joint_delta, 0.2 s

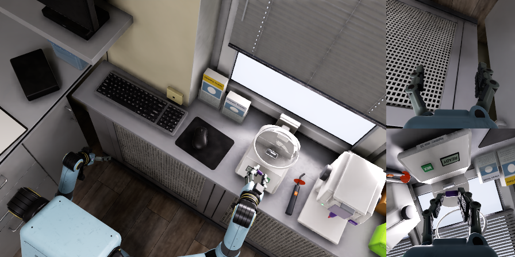R joints 86 48 99 53 -94 22, 674 -462 977, 90 9 -43, 3 96 27, 33. L joints 25 0 144 0 -112 15, 497 242 577, 57 0 -82, -22 97 -15, 104. Torso joints 66. Camera 89 -415 2329, 40 18 -90, 52 -85 7

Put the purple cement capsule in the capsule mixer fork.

R499479470479543469490
